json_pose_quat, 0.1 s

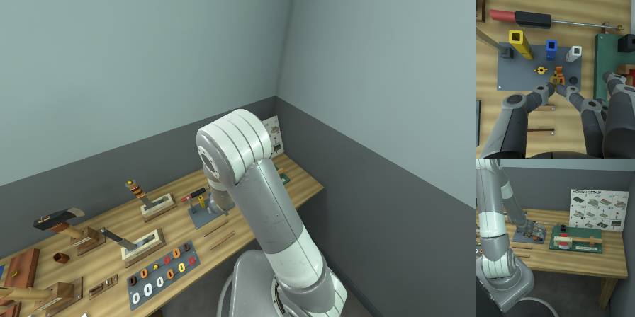R 416 310 104, 37 20 -91, 61 -79 8, 0, tips 0 -13 175, 30 95 176, 0 9 178, -30 95 176. Base. Camera 19 165 916, 68 7 -73, 10 -99 0
{"arm": {"position": [0.416, 0.310, 0.104], "rotation": [0.034, -0.921, -0.324, -0.212], "gripper": 0.000, "thumb": [0.000, -0.013, 0.175], "index": [0.030, 0.095, 0.176], "middle": [0.000, 0.009, 0.178], "ring": [-0.030, 0.095, 0.176]}, "base": [0.000, 0.000, 0.000]}

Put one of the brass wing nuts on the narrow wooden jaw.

{"arm": {"position": [0.443, 0.263, 0.110], "rotation": [0.028, -0.924, -0.318, -0.211], "thumb": [0.000, -0.001, 0.170], "index": [0.030, 0.094, 0.176], "middle": [0.000, -0.011, 0.168]}}
